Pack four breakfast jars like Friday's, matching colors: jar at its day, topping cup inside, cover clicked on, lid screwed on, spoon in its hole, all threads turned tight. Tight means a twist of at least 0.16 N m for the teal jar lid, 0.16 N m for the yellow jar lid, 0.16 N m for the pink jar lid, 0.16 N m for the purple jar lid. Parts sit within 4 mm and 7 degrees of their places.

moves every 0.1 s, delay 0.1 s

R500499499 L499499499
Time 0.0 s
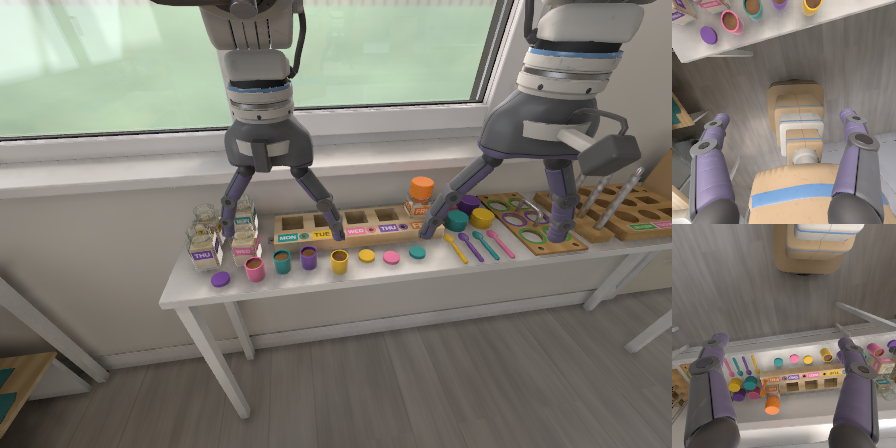C538 R546549310500600500400500504126t500426646i500574647e579480263 L483556319500600500600500496126t500575646i500426647e445486275

R499497499 L499497498
R499492498e500498506 L499492498e502493499
R499485498e501493509 L499485498e502486498
R500478498e500487509 L500478499e502479497
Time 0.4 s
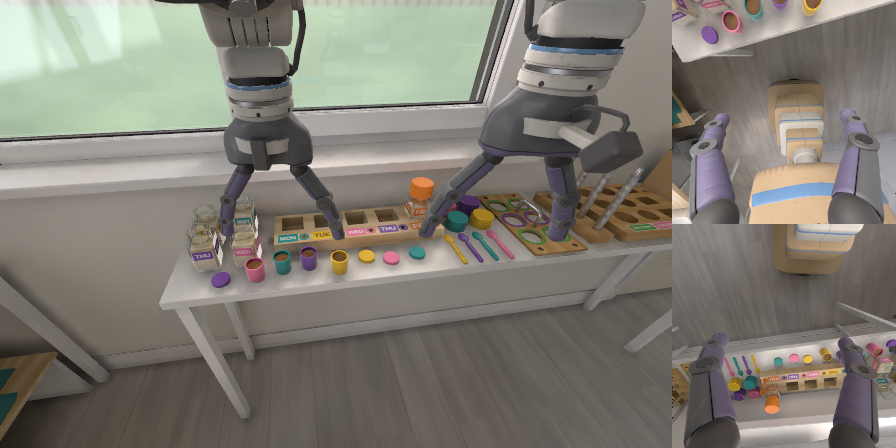C538 R546549311500600500400500504126t500426646i500574647e579481263 L483556319500600500600500496126t500575646i500426647e446487275

R500474498e497483507 L500474498e504477496
R500470499e494479503 L500470499e505475495
R499473499e494479501 L499473499e504477496
R499476499e495479501 L499476499e503478498
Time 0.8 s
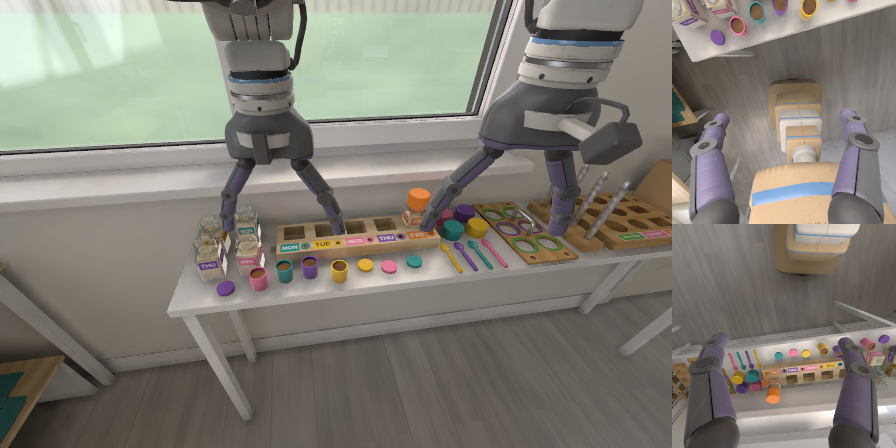C538 R546547312500600500400500504126t500426646i500574647e579483267 L484555321500600500600500496126t500575646i500426647e447486274

R499475498e496478500 L499475499e502478498
R500476498e497478500 L500476499e502478499
R500477499e498478501 L500476498e502478499
R500477499e498479501 L500477498e502478499
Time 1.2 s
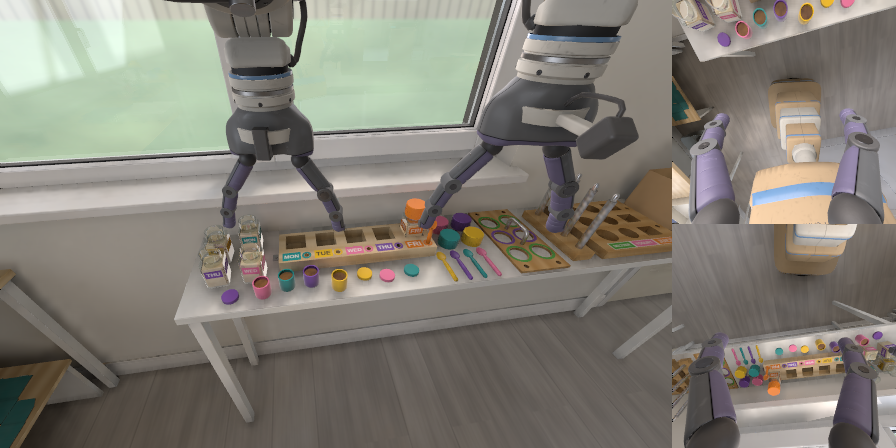C538 R546547313500600500400500504126t500426646i500574647e577483267 L484554322500600500600500496126t500575646i500426647e447486274

R499477499e498479501 L499478499e501479500
R499476499e497479501 L499477499e502478499
R499477499e497479501 L499477499e502479500
R500477499e498479501 L499476499e502478499
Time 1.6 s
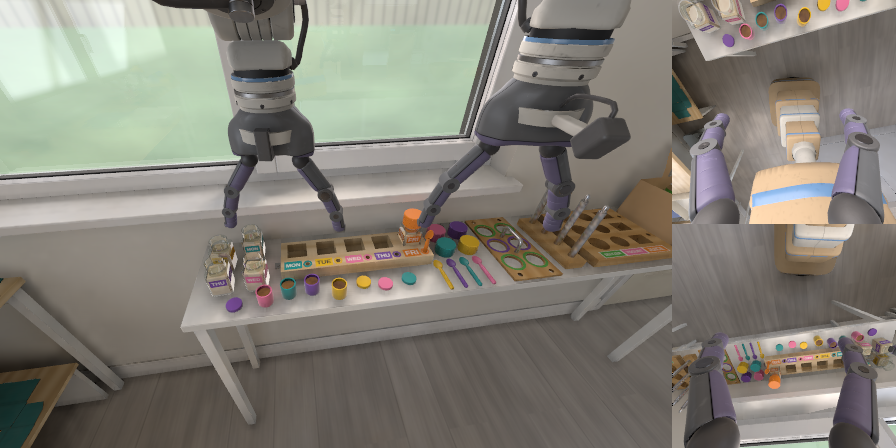C538 R546547314500600500400500504126t500426646i500574647e577483268 L484555323500600500600500496126t500575646i500426647e448486274

R500480498e500480503 L499480499e500479501
R499486498e503484504 L499486498e499482502
Le500490502
hold
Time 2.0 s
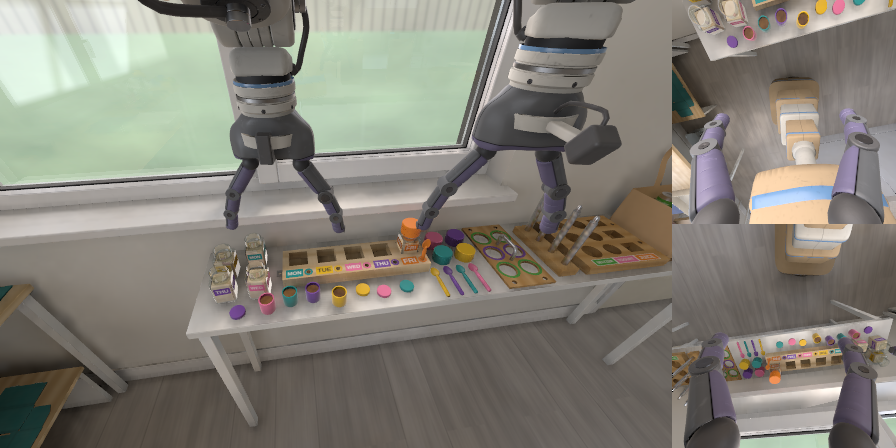C538 R546549315500600500400500504126t500426646i500574647e578484269 L484557323500600500600500496126t500575646i500426647e447485274

hold
L500497499
hold
hold
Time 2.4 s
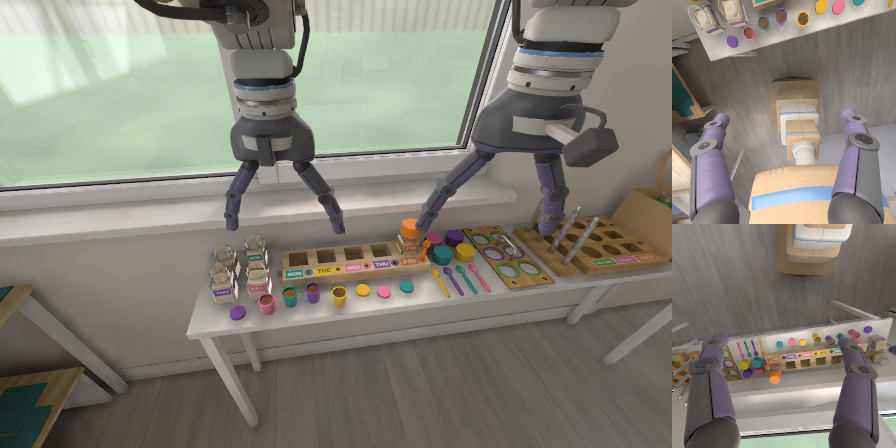C538 R546549315500600500400500504126t500426646i500574647e578483269 L484557323500600500600500496126t500575646i500426647e447484274

B502498501
B506494502
B512489504
B518484506
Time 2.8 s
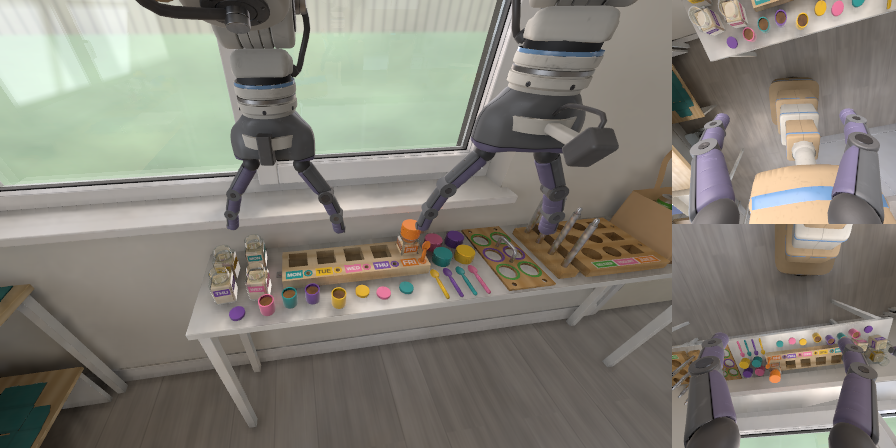C538 R546549315500600500400500504126t500426646i500574647e578483269 L484557324500600500600500496126t500575646i500426647e448485274

B523479508
B528474510
B532470512
B536467513
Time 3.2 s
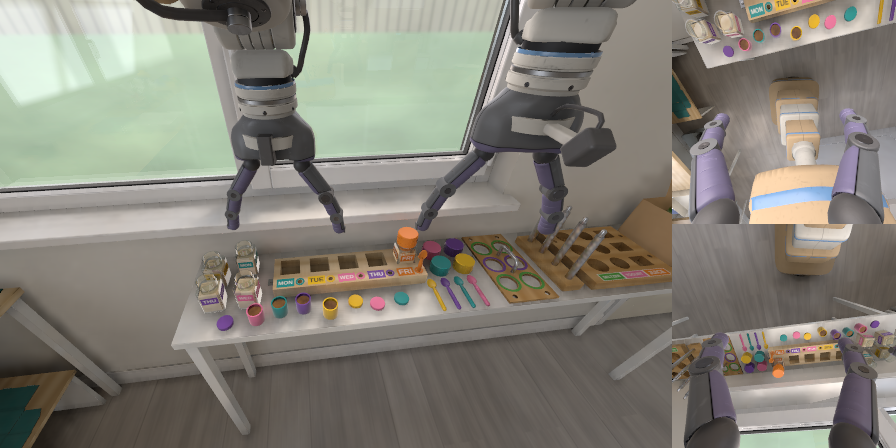C538 R546549315500600500400500504126t500426646i500574647e577483268 L484557324500600500600500496126t500575646i500426647e447485273

B539464514
B543461515
B546458517
B547458517
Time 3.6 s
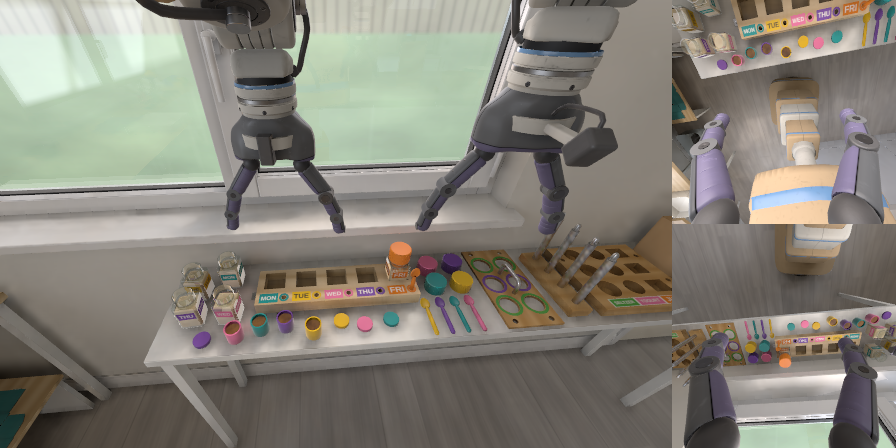C538 R546549315500600500400500504126t500426646i500574647e576483267 L484557324500600500600500496126t500575646i500426647e446485273

R501499499 B547457517
B548457517
B548457517
B545459516
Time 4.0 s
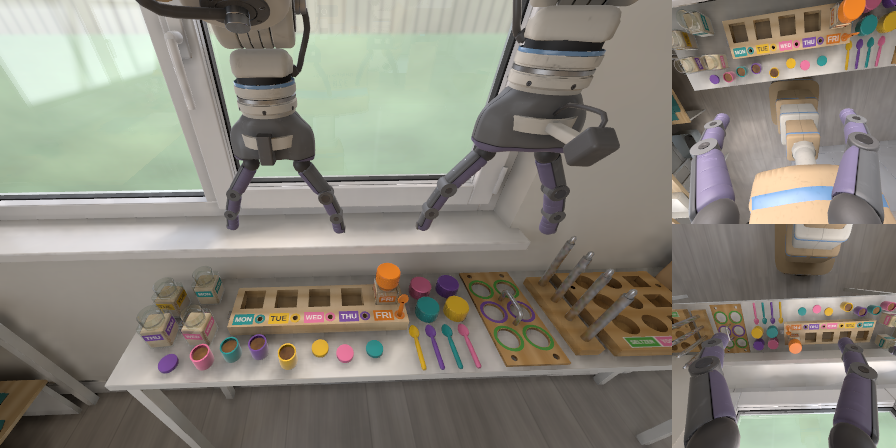C538 R546549315500600500400500504126t500426646i500574647e576483266 L484557323500600500600500496126t500575646i500426647e445484272

B543461515
B541462515
B537466513
B534469512
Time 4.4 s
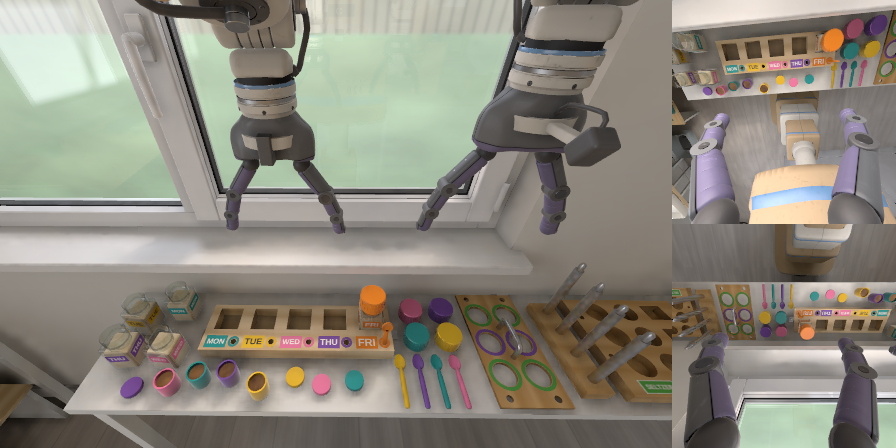C538 R546549314500600500400500504126t500426646i500574647e576483267 L484557323500600500600500496126t500575646i500426647e445484272

B530473511
B524478509
B520482507
B514487505
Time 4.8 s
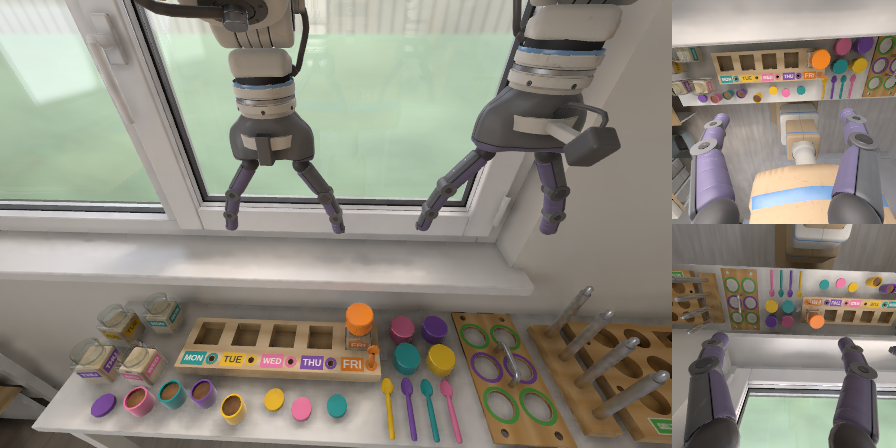C538 R546549314500600500400500504126t500426646i500574647e577483267 L483557323500600500600500496126t500575646i500426647e446484272

B508492503
hold
hold
hold
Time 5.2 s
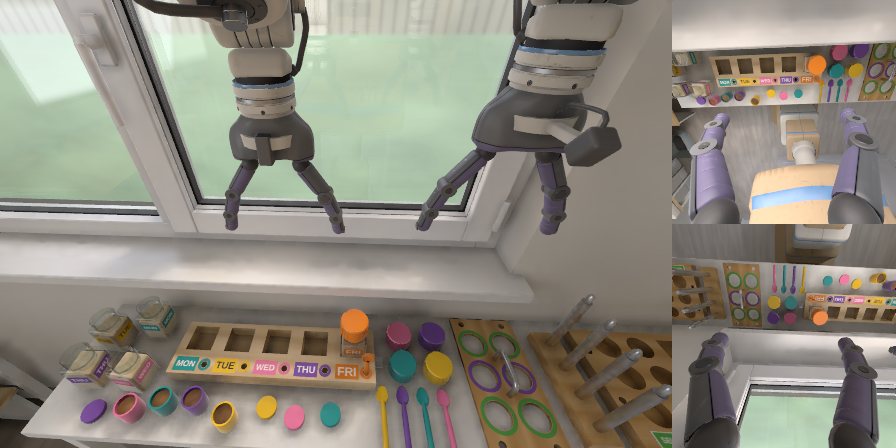C538 R546549314500600500400500504126t500426646i500574647e578483269 L483556323500600500600500496126t500575646i500426647e447484273

hold
hold
hold
hold
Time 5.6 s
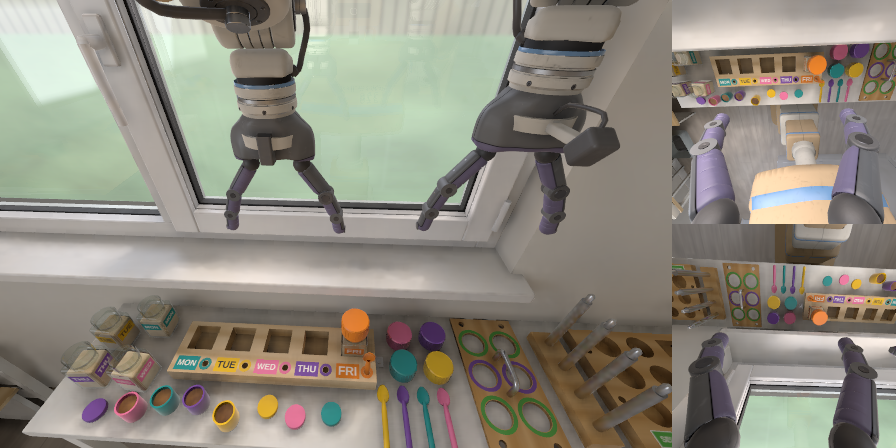C538 R547549315500600500400500504126t500426646i500574647e578483269 L484557323500600500600500496126t500575646i500426647e447484274

hold
L489507497500490500500t500492500i500508500
L477517496500478500500t500488500i500512500
L465527496500466500500t500489500i500511500
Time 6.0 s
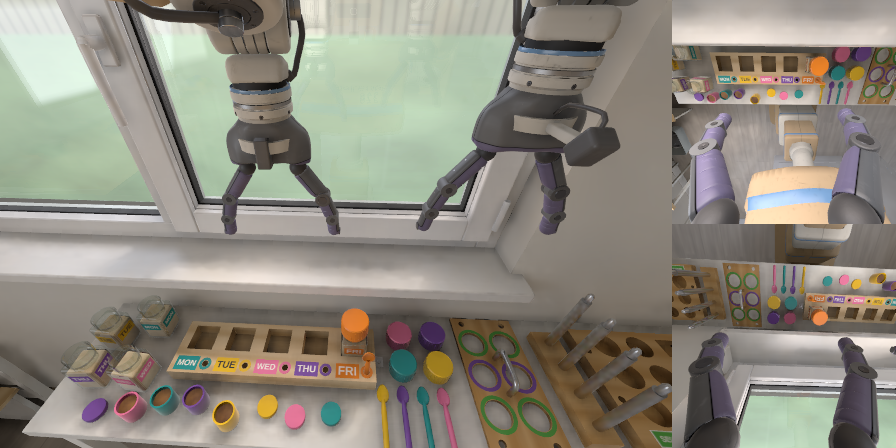C538 R546549315500600500400500504126t500426646i500574647e578483269 L481559323500600500600500505122t500570646i500431647e446485275

L458532495500459500500t500492500i500511500
L455534494500456500500t500494500i500511500
L454535493500454500500t500495500i500511500
L454536493500454500500t500494500i500511500
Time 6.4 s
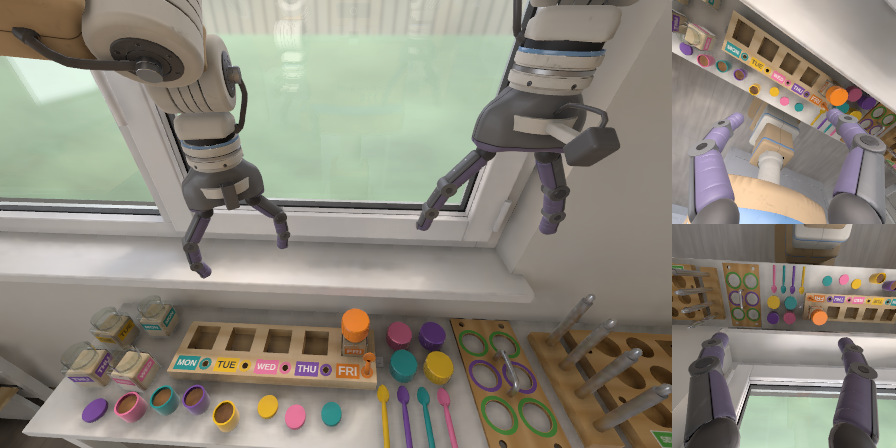C538 R547549315500600500400500504126t500426646i500574647e578483269 L465572321500600500581500559096t500558646i500446647e427489282

L455535493500454500500t500493500i500504500e458522508
L456535493500455501500t500492500i500504500e462522504
L457535493500455501500t500492500i500504500e464524502
L456535494500454500500t500499500i500507500e464527501
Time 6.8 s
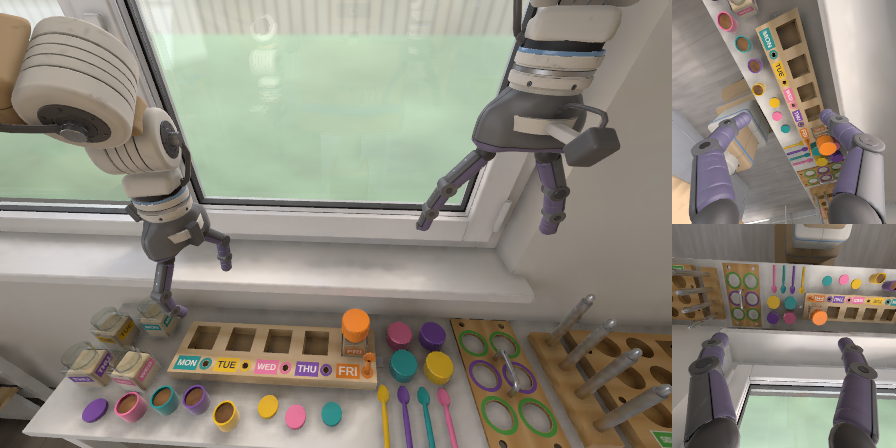C538 R547549315500600500400500504126t500426646i500574647e579483269 L446587319500600500530500596080t500549646i500453647e408498285

L456534494500454500500t500485499i500530495e465527498
L456535494500455500500t500499500i500501500e467526495
L457535494500455501500t500500499i500493500
L457535494500455501500e468534492
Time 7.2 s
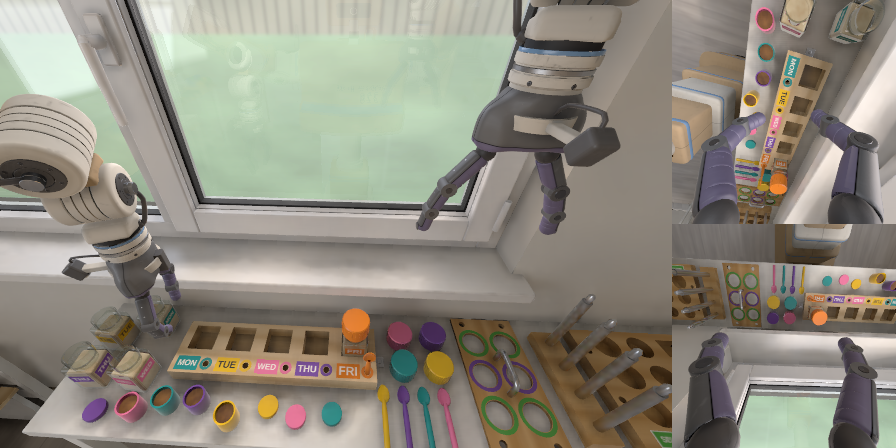C538 R547549315500600500400500504126t500426646i500574647e579483269 L428603317501600500465500594059t500542646i500466646e393509283

L457534494500456501500t500501500e469537490
L456534494500455501500e472533487
L456534494500454501500e477528486
L460532494500458501500e480529486
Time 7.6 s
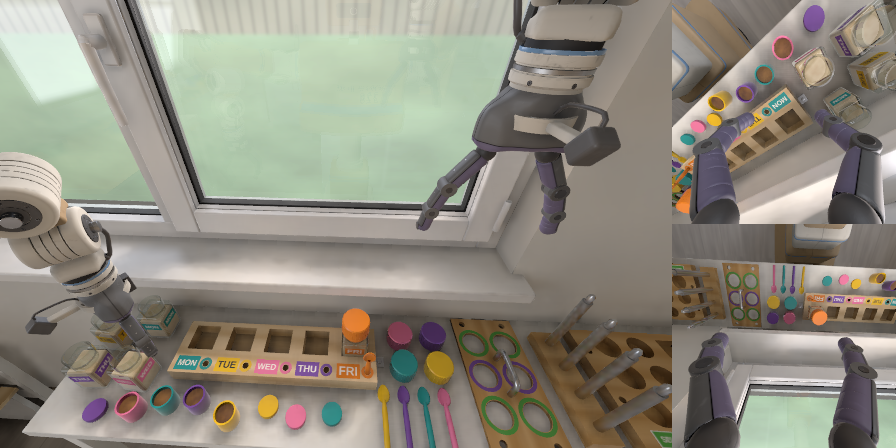C538 R547549315500600500400500504126t500426646i500574647e579483269 L410617315501600500416501554071t500545646i500457646e380523278

L463529495501462501500
L472522496501470500500
L482513497501481500500
L493505498500491500500
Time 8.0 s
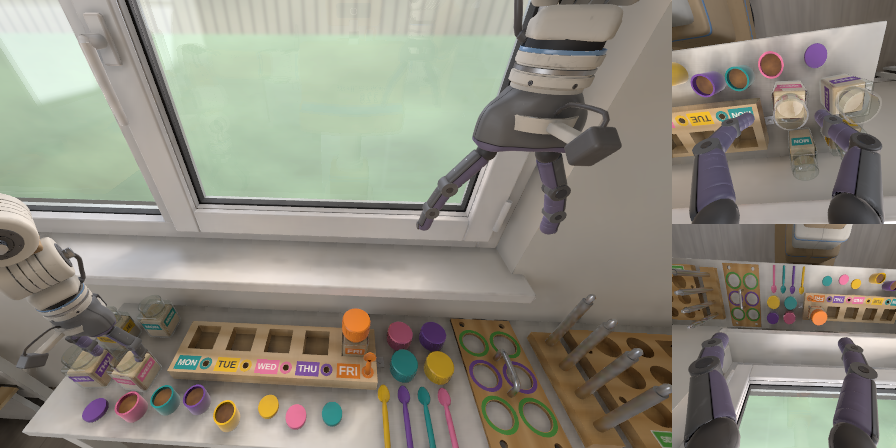C538 R547549315500600500400500504126t500426646i500574647e579483269 L397629313501600500400501509071t500545646i500457646e373533272

L498500498500497501500
L502498499
L502498499
hold
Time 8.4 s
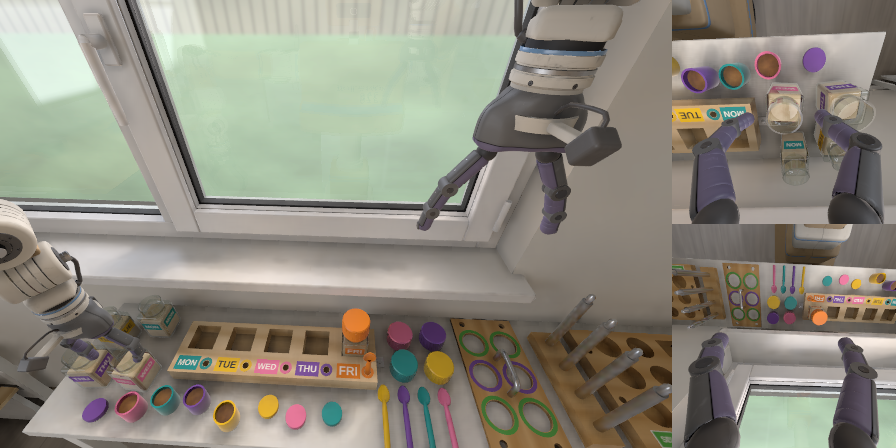C538 R547549315500600500400500504126t500426646i500574647e579483269 L395630313500600500400500504071t500545646i500457646e372534272

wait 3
L502497498
L502496498
hold
hold
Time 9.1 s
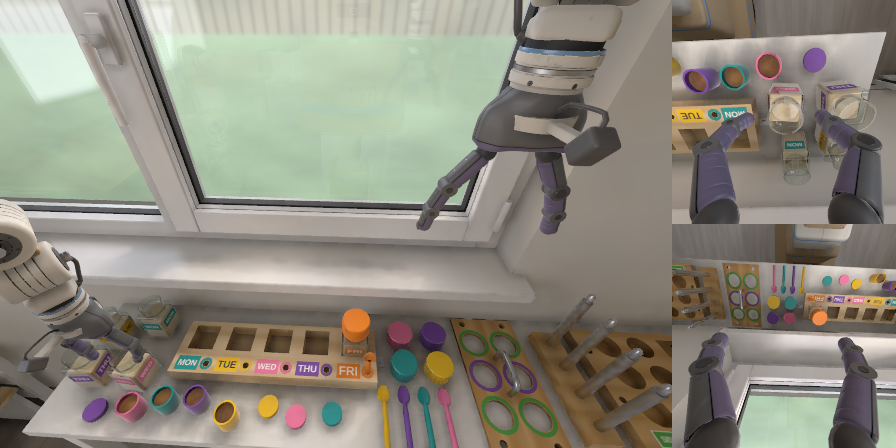C538 R547549315500600500400500504126t500426646i500574647e579483269 L395629313500600500400500504071t500545646i500457646e372534272

hold
L500505503t500495500i500505500
L500511505e503510507
L500513506t500495500i500505500
